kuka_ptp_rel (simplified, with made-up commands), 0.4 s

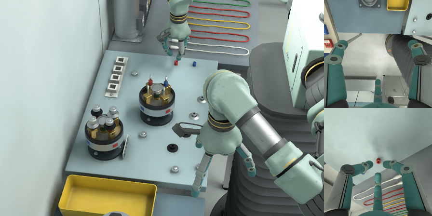R joints 97 61 -118 111 -118 81 -83, 429 -346 56, 0 0 -100, 34 -94 0, 28, tips 0 -22 147, 19 11 146, -19 11 146. L joints 126 78 -95 118 -128 148 -79, 329 411 330, 0 0 -100, 45 -89 0, 142, tips 0 82 147, 71 -41 147, -71 -41 147. Torso joints 385. Base. Camera 429 1178 1266, 2 -71 -70, -100 -5 2

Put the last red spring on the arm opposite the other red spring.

R: PTP_REL {A1 -1.33, A2 -0.18, A3 -0.01, A4 -0.46, A5 -0.46, A6 -1.20, A7 0.54}
L: PTP_REL {A1 0.02, A2 -0.01, A3 0.03, A4 0.06, A5 0.02, A6 0.03, A7 0.05}
